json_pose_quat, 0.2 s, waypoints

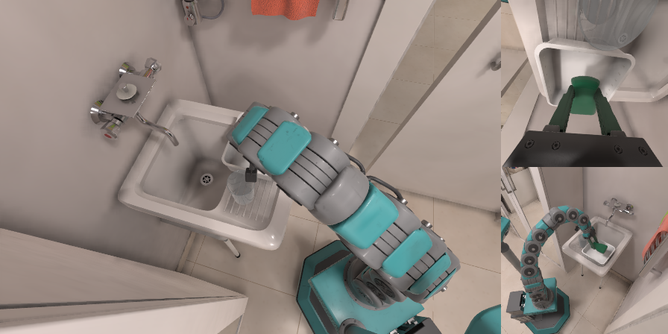R 504 182 879, 39 -20 -90, 64 76 10, 37. Camera 177 336 1466, 42 -16 -89, -47 -88 -6
{"arm": {"position": [0.504, 0.182, 0.879], "rotation": [0.225, 0.343, 0.912, -0.027], "gripper": 0.037}}

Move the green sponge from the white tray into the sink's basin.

{"arm": {"position": [0.515, 0.191, 0.926], "rotation": [0.228, 0.342, 0.911, -0.024], "gripper": 0.035}}
